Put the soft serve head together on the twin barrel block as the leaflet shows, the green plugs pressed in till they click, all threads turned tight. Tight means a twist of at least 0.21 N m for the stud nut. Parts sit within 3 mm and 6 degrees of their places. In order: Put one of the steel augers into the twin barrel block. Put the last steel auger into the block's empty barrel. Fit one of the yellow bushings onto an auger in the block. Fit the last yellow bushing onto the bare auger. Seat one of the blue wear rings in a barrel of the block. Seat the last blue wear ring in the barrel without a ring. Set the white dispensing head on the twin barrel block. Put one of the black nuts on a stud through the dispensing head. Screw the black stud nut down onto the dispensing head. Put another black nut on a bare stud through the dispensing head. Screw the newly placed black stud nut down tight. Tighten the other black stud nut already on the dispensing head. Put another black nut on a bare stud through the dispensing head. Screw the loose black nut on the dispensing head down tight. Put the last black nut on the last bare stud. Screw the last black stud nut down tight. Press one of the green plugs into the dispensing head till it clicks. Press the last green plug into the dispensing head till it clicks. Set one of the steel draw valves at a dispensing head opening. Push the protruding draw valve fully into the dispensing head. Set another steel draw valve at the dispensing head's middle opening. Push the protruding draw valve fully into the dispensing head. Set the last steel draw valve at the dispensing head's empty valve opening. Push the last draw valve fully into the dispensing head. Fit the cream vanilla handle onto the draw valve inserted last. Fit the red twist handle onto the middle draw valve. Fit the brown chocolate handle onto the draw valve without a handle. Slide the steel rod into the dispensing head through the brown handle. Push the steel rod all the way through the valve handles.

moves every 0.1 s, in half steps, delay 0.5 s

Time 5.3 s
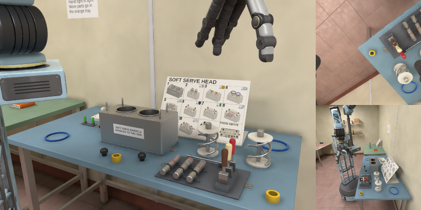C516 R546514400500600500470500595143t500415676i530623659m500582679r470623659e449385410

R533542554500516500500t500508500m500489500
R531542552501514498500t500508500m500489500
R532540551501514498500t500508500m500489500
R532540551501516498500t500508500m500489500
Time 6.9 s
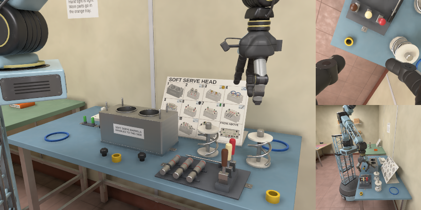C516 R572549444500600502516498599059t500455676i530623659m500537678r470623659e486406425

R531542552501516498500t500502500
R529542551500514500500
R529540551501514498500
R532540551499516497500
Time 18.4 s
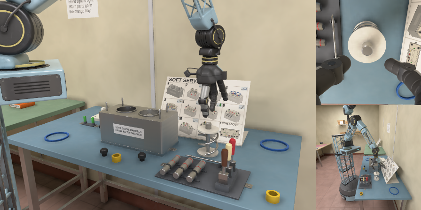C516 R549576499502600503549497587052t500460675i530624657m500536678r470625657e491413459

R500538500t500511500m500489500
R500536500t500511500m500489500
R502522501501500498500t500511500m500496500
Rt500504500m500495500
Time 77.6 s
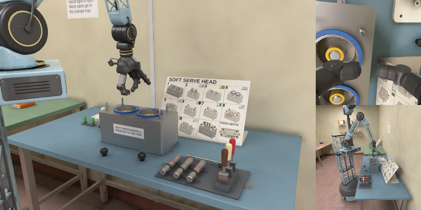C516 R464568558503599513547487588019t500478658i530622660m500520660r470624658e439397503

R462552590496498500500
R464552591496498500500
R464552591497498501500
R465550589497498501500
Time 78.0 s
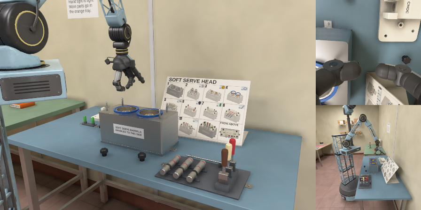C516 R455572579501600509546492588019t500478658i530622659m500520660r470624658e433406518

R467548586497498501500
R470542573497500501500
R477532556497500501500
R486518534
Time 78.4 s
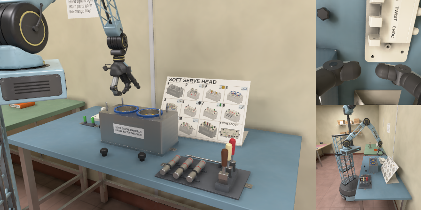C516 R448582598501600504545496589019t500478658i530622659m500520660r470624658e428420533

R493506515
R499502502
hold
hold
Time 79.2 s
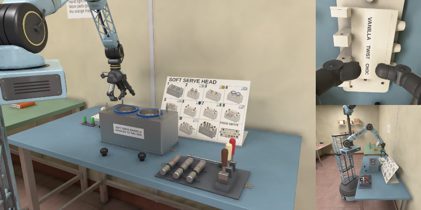C516 R440594617500600500544500590019t500478658i530622659m500520660r470624658e423435545

Rt500451504i500482510m500543503r500477513
Rt500468496i500492503r500482508
Rt500485496m500511498
hold
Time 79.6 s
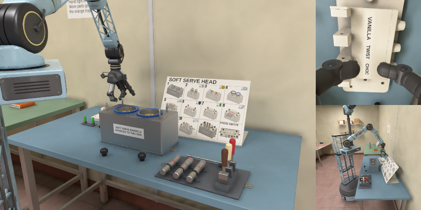C516 R440594617500600501544499590042t500468668i530617664m500533671r470618663e423435545

Ri500500498m500502499r500499500
R500514500t500499500m500501500
R502536501t500505502i500497499m500498501r500497501
R502556501t500502500i500500498m500499500r500498500
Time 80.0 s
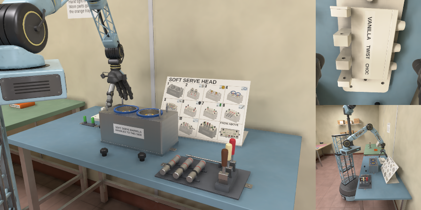C516 R440594617500600501544499590150t500411677i530591680m500585679r470592677e423435545

R500564500t500503501i500500499m500499500r500498501
R500566500t500507503i500497501m500496501r500495502
R498568499t500499500i500501500m500501500r500499500
R500562500t500503501i500498501m500499501r500498501
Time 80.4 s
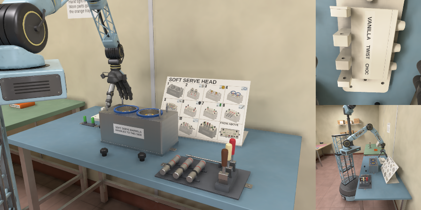C516 R440596617500600501544499590152t500408676i530589679m500590678r470590678e424438546

R500552500t500507502i500496501m500497501r500497501
R501532498t500509502i500495501m500495501r500496501
Rt500507502i500496501m500496501
R500502500t500501500i500499500m500497501r500499500
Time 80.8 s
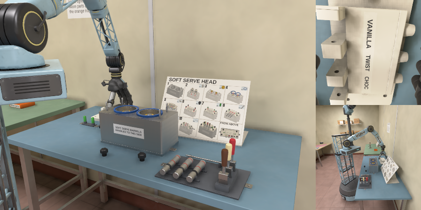C516 R440609617500600500544500590150t500413678i530587679m500587679r470586679e425448551

Rt500499499i500501499m500499500r500502499
Rt500497499i500503499m500500499r500503499
Rt500506501i500498500m500496501r500498500
Rt500519504i500491502m500490503r500491502
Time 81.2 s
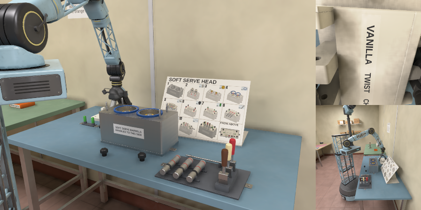C516 R440618617500600500544500590145t500417679i530583680m500586679r470582680e425454553

Rt500529505i500486503m500485504r500486503
Ri500489503m500485504
Rt500528503i500488502m500483504r500488502
Rr500488502
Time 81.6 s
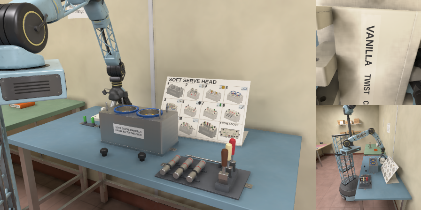C516 R440618617500600500544500590147t500416678i530584679m500586679r470583679e425454553

Rt500528503m500484503r500487502
Rt500529503m500486503
hold
R501486498
R501464498
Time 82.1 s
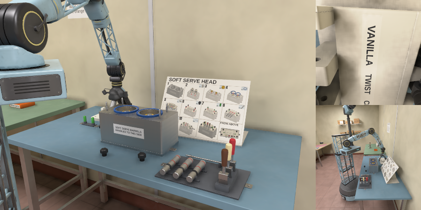C516 R440618617500600500544500590137t500420678i530578680m500580679r470577680e426454553

R505440492
R508426479
R516412460
R521406447
R525400438499502502500
R526404432
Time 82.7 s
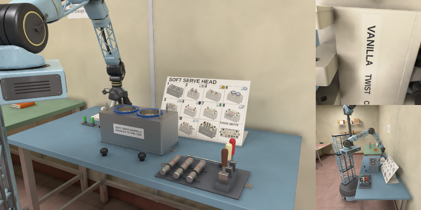C516 R440615617500600500544500590137t500420678i530578680m500581679r470578680e425449551

R527404434
R527404434498502499500
R528404433
R528408430497502501500
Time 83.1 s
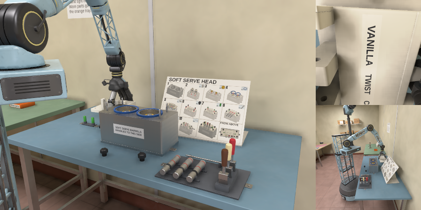C516 R443599609500600501544499590137t500420678i530578680m500581679r470578680e428432542

R530414427
R533422421499502502500
R535442411
R539468400497502501500
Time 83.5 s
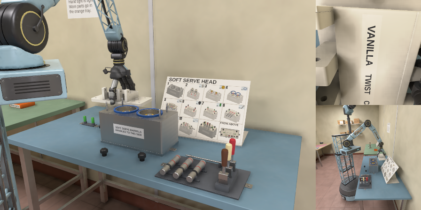C516 R449580595501600502545498589137t500420678i530578680m500581679r470578680e429414528

R542488396497504501500
R543492397
R543494395
R542494392497502501500
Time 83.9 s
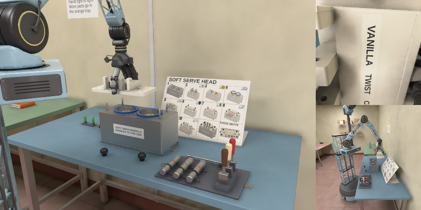C516 R455565580500600502546498589137t500420678i530578680m500581679r470578680e431401512

R542498396
R538502401498502499500
R533508414498502499500
R524512435
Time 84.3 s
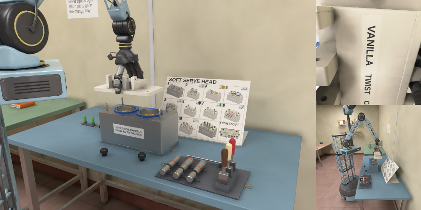C516 R464563558500600501548499588137t500420678i530578680m500581679r470578680e437395501

R515508462
R507500485
R499494497
hold
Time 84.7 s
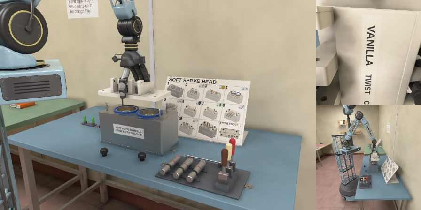C516 R473564537500600501549499587137t500420678i530578680m500581679r470578680e443392493

R500494500500502500500
R500500500
R500512500499502502500
R500520500
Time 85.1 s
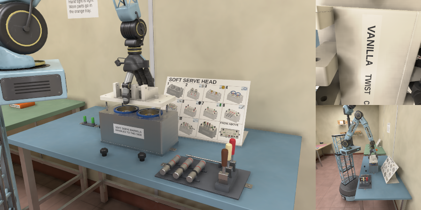C516 R475567531500600500549500587137t500420678i530578680m500581679r470578680e445393492

R500520500
R500510500
hold
hold
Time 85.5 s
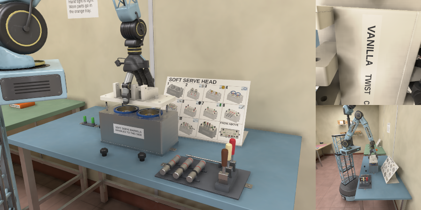C516 R475568531500600500550500587137t500420678i530578680m500581679r470578680e446394493

R498494499
R498506499
R498518499
R500526500
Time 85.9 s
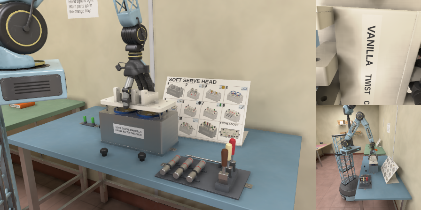C516 R475572531500600500550501586137t500420678i530578680m500581679r470578680e448396496

R500522500
R498512499
R500500500
hold
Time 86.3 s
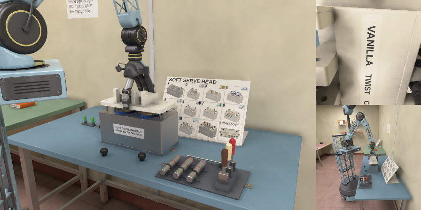C516 R475575531500600499550501587137t500420678i530578680m500581679r470578680e450398498

hold
R500502500t500520502i500494501m500489503r500494501
Rt500513503i500504499m500494503r500506499
Rt500503503i500521494m500502501r500524492
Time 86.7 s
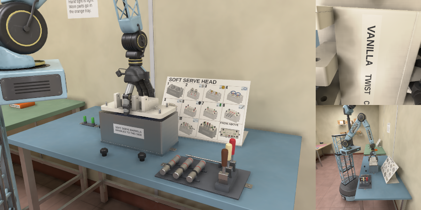C516 R475579531500600500550500587137t500420678i530578680m500581679r470578680e452401500

Rt500495501i500537484m500505500r500535486
Rt500489498i500532484m500506499r500529486
Ri500520487r500516490
Rt500493497i500512491r500513489
Rt500495498i500508494r500511491
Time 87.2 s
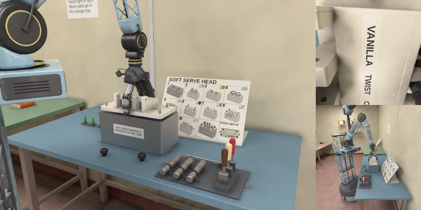C516 R475579531500600500550500587140t500420678i530581679m500584679r470581680e452401500

Rt500496498i500505496
R500486500i500503498
R501464498
R498438499t500500501
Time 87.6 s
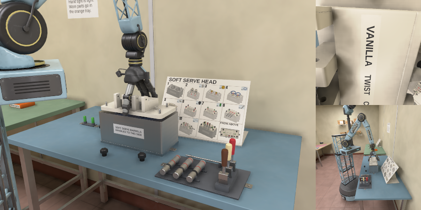C516 R475579531500600500550500586152t500410677i530617663m500590678r470615664e452401500

R498420499t500501501e448450451
R485420505500492500500t500502501
R458438511500480500500
R436466516500472500500
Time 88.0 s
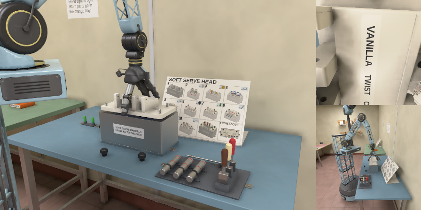C516 R475577531500600500550501586152t500406675i530625657m500591678r470625657e450399498

R425494521500466500500
R431510520500468500500
R443514512502474501500
R464508505502482501500
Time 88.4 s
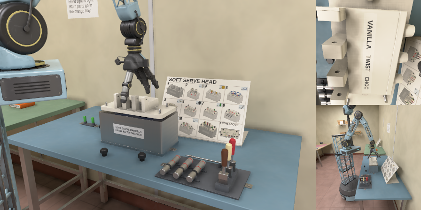C516 R474564531500600500549500587152t500406676i530625657m500591678r470625656e442391490

R483502501
hold
R500500500500500500500
hold
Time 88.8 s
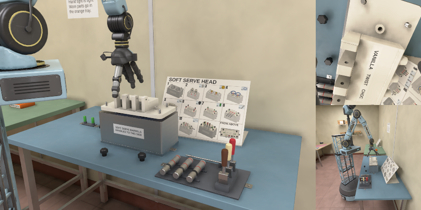C516 R459561535501600501526499597152t500407676i530625657m500591678r470625656e434388490

hold
R503500499
R506500499 B499500501
R509500501 B497500503
